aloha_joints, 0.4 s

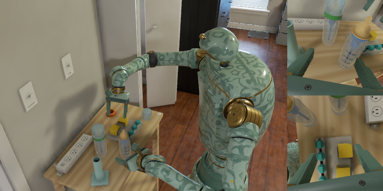R joints 86 33 -72 89 -127 96 -43, 573 -109 152, 14 32 -94, 92 -38 1, 78. L joints 40 51 -45 111 -115 36 -28, 542 137 117, 54 -73 -41, -81 -59 -1, 84. Torso joints 284. Base. Camera 534 994 1066, -8 -80 -59, -99 11 -3
[0.704, 0.897, -0.782, 1.943, -2.014, 0.632, -0.489, 0.77, 1.497, 0.574, -1.263, 1.559, -2.211, 1.668, -0.752, 0.71, 0.284, 0.000, 0.000, 0.000]

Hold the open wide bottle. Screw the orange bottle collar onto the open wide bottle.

[0.563, 0.812, -0.768, 1.867, -1.539, 0.500, -1.053, 0.77, 1.550, 0.663, -1.389, 1.404, -2.202, 1.740, -0.992, 0.71, 0.284, 0.000, 0.000, 0.000]
